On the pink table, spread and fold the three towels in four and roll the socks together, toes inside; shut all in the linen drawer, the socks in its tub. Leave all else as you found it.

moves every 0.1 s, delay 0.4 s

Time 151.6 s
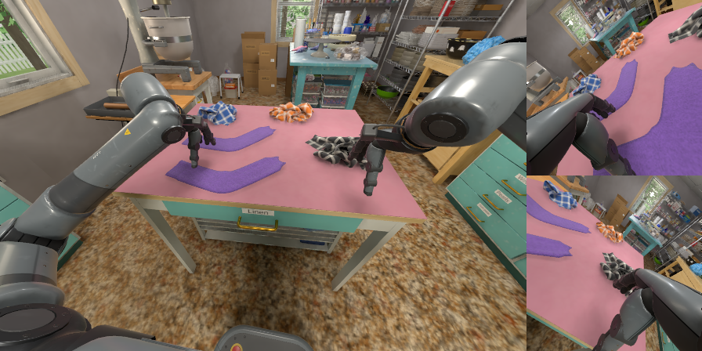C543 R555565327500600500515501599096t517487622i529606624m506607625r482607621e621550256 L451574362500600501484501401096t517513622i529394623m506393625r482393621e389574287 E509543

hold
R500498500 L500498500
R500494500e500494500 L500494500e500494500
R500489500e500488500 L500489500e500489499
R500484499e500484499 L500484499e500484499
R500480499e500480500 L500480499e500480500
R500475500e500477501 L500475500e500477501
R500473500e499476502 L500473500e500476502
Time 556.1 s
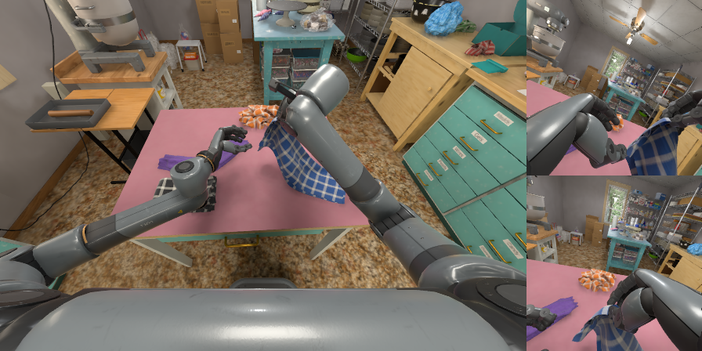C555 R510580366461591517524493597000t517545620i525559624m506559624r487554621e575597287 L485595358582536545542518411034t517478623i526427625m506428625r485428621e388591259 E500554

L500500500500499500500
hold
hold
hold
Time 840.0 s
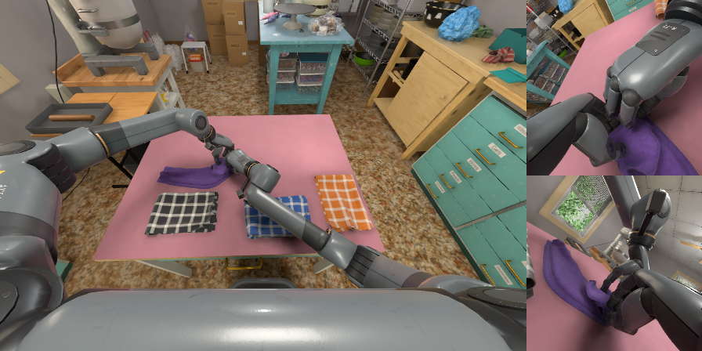C554 R465633362465585540444447563007t517535623i525558625m506558625r486559621e560614266 L457634371483597485427477436028t517475623i526431625m506431624r485431621e396557298 E500554

R501500499
R502497498
R502494497 L500501500
R503491495t500499500 L500502500
R505490492500501500500t499503500
R505491490500502500500
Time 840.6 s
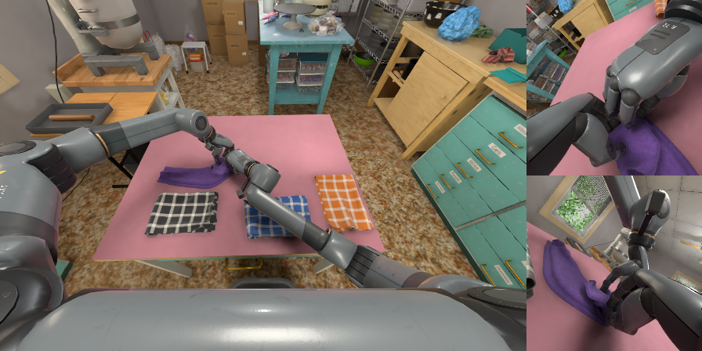C554 R465633361465585540444447563008t517534624i525558625m506558625r486559621e561614266 L457634371483597485427477436028t517475623i526431625m506431624r485431621e396557298 E500554

R505492489500504500500t500503499 Lt500501501
R505494487500505500500 L500501500
R504495488500505500500e498506485
R503497489500505500500e500504489
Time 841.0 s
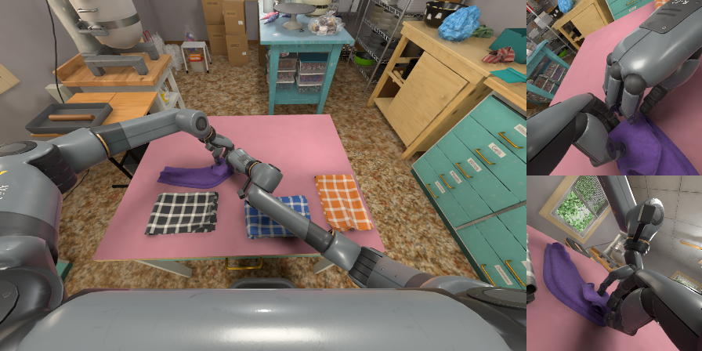C554 R467629358465585540444447564009t517533624i525558625m506558625r486559621e563614264 L457635371483597485427477436028t517475623i526431625m506431624r485431621e397557298 E500554

R502499492500505500500e501502493
R502500495e502501496 Lt500499500
R501500497500501500500e502500498
Re501500500
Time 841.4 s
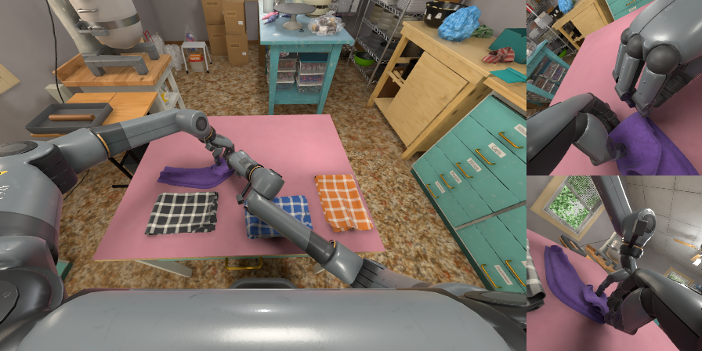C554 R469626353468585542449447568007t517535623i525558625m506558625r486559621e562616257 L457635371483597485427477436029t517476624i526431625m506431624r485431621e397557298 E500554

Lt500500499
hold
Lt500498499i500502500m500502500r500502500
L499501499t500493499m500501500r500505500
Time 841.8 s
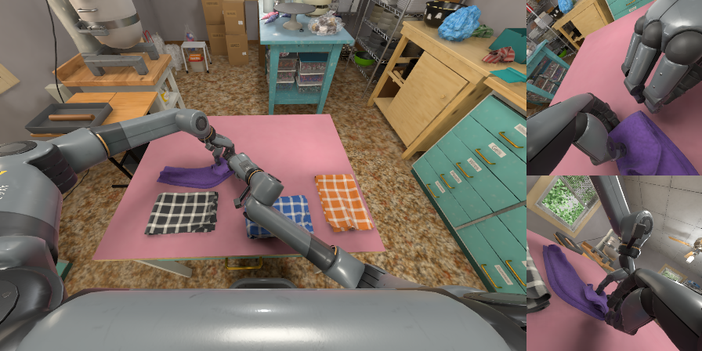C554 R470626351470585543452447570007t517535623i525558625m506558625r486559621e562617256 L457635371483597485427477436028t517476624i526431625m506431624r485431621e397557298 E500554

Lt501484497i499507498m500503499
L499501499t503475492i499513496m500506498r500504500
L499501499t504471488i499517495m500509497
L499501499t503477489m500508497r500503500
L499501499t503479491i499514496m500508498
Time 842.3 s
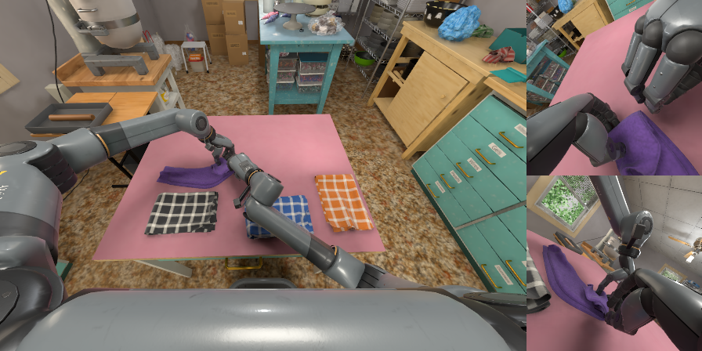C554 R470626351470585543452447570007t517535623i525558625m506558625r486559621e562617256 L457635371483597485427477436024t517472623i525432624m506432624r486434621e396557297 E500554

L499501499t503479491i499515495r500503500
L498501499t503478490m500509497r500503500
L498502498t504477489i499517494m500510497r500503500
L498502498
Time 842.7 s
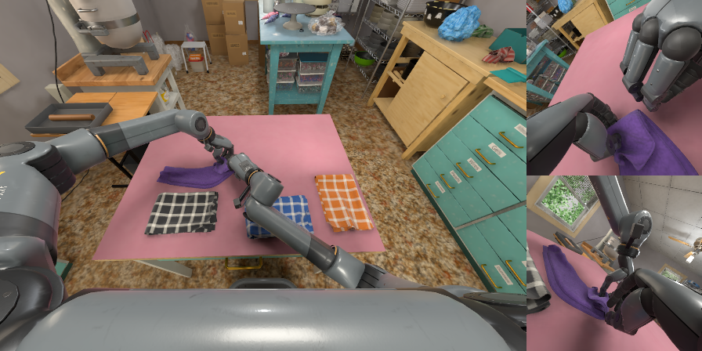C554 R470626351470585543452447570007t517535623i525558625m506558625r486559621e563617256 L456635370483597485427477436006t517459620i525438623m506436623r486437621e396557297 E500554

hold
L499502498t504476489i499518494r500501500
L498502498m500510496r500501500
L498502498i498518493r500502500
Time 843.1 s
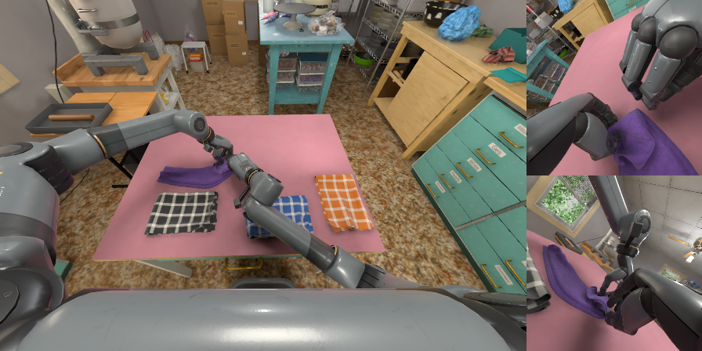C554 R470626351470585543452447570007t517535623i525558625m506558625r486559621e562617256 L456635370483597485427477435005t517459620i525438624m506437624r486441621e395557297 E500554

Lt504475488i498519493m500511496
hold
Lr500501500
Lt504474487m500511496
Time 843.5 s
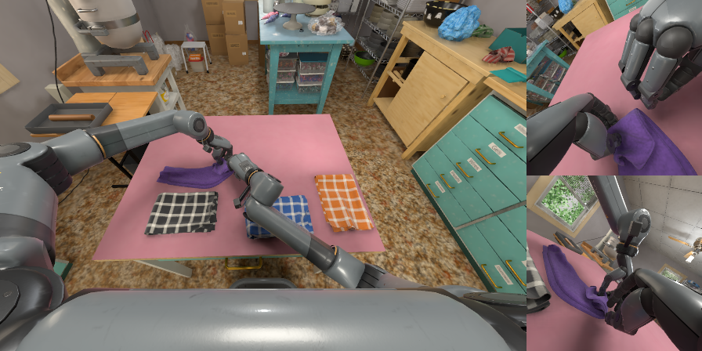C554 R470626351470585543452447570007t517535623i525558625m506558625r486559621e562617256 L455635370483597485427477435005t517459621i525438624m506438624r486442621e395557296 E500554

hold
Li498520492
Lr500501500
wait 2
L498501499501501499500m500511495
L498499498502501497500
L497497497504500495500
L497494498506500493500
L497493497507501492500
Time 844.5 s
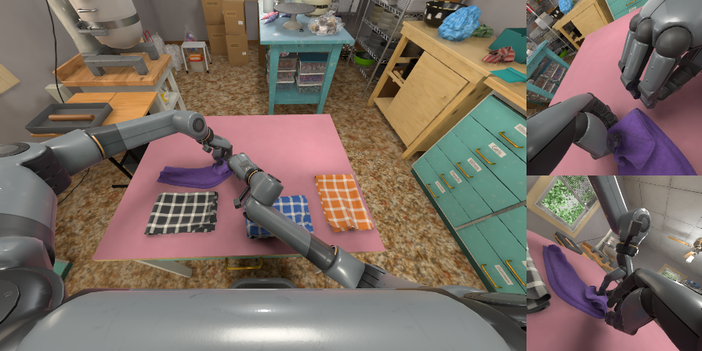C554 R470626351470585543452447570007t517535623i525558625m506558625r486559621e562617256 L455635370484598486427478436005t517459621i525439625m506438625r487445621e394557296 E500554

L497493497508501491500
L496493498508501490500
L496493498508501490500
L496494497508502490500
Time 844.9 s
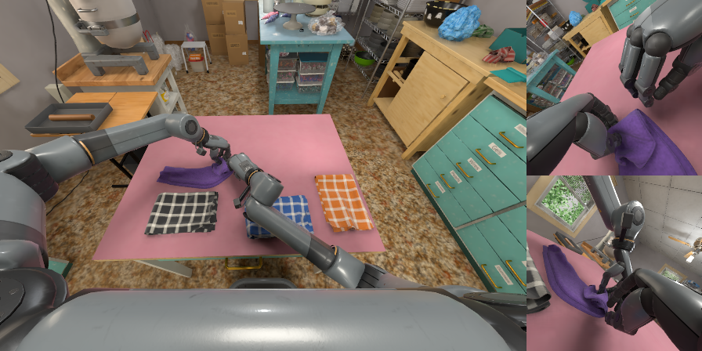C554 R470626351470585543452447570007t517535623i525558625m506558625r486559621e563617256 L455632369493600494425491435004t517459621i525439624m506438624r487445621e389558290 E500554

L496494497507502490500
L496494496507502490500
L496495496508502491500
L495496496508502491500t504474487
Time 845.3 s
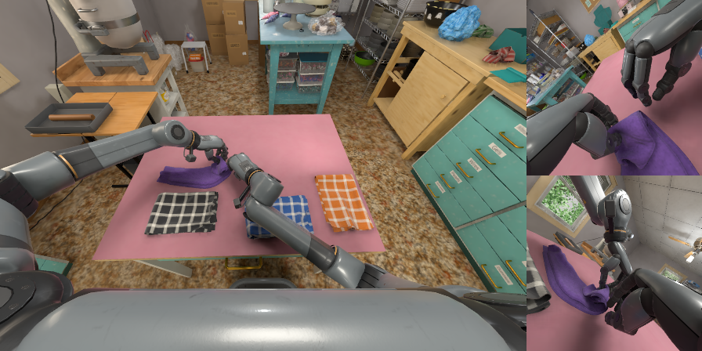C554 R470626351470585543452447570007t517535623i525558625m506558625r486559621e563617256 L453629368508599507423510437004t517459621i525438625m506438625r487445621e383561282 E500554

L495497497507503490500
L496499496507503489500
L495500496507503490500m500512495
L494501496507503490500
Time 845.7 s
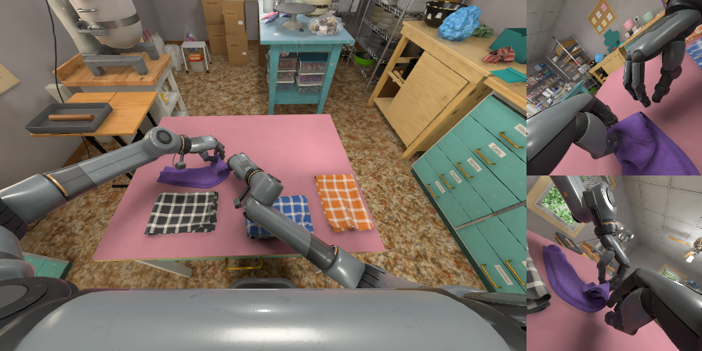C554 R470626351470585543452447570007t517535623i525558625m506558625r486559621e563617256 L451626367522596518424528441004t517459621i525438625m506438625r487445621e380568273 E500554

L494501496507503490500
L493502495507504490500
L494501495506504490500
L494501496506503491500
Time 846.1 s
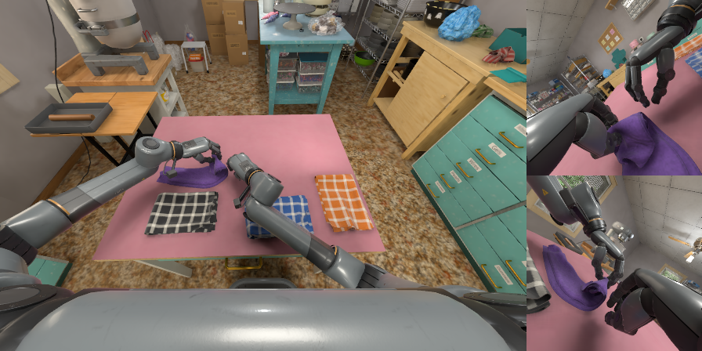C554 R470626351470585543452447570007t517535623i525558625m506558625r486559621e563617256 L449626366537589526427545449004t517458621i525438625m506438625r487445621e381579264 E500554

L495501496505503492500
L496501497503503494500
L497501498502502496500
L499500499
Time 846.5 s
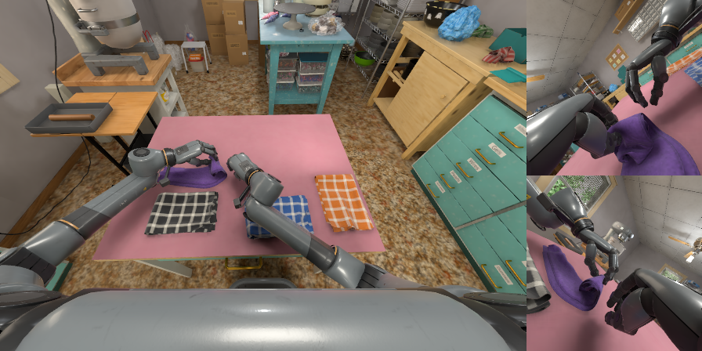C554 R470626351470585543452447570007t517535623i525558625m506558625r486559621e563617256 L447626364551580532432560458004t517458621i525438625m506438625r487445621e385588258 E500554

hold
hold
L500500500
hold
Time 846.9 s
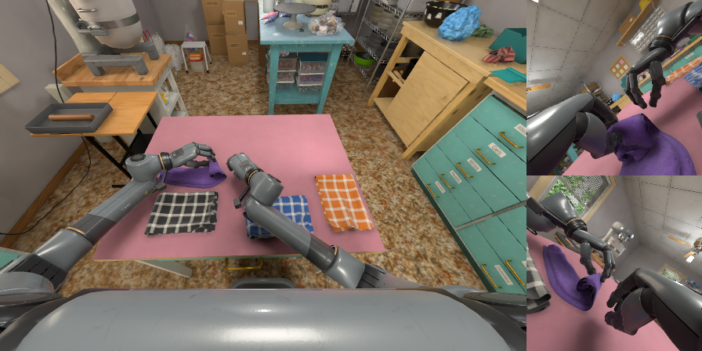C554 R470626351470585543452447570007t517535623i525558625m506558625r486559621e563617256 L445626363557575533435566462004t517458621i525438625m506438625r487445621e387591257 E500554

L499501499501501499500
L497501499501502499500
L496501498500503499500
L495502497500503499500
L494504496501504499500
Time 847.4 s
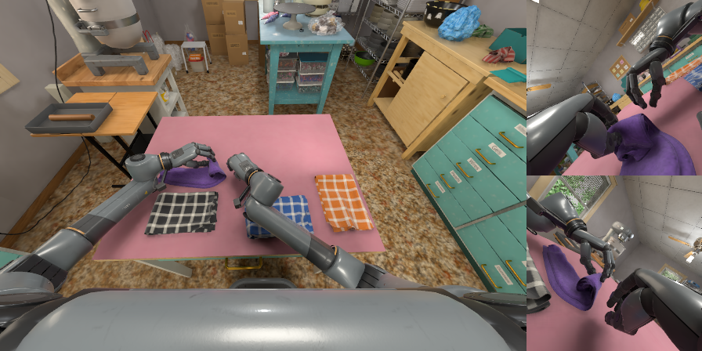C554 R470626351470585543452447570007t517535623i525558625m506558625r486559621e563617256 L445626363558575533435566463004t517458621i525438625m506438625r487445621e387591257 E500554

L494504496501505498500
L494504497500505498500
L494505497500506499500
L494505497501506499500
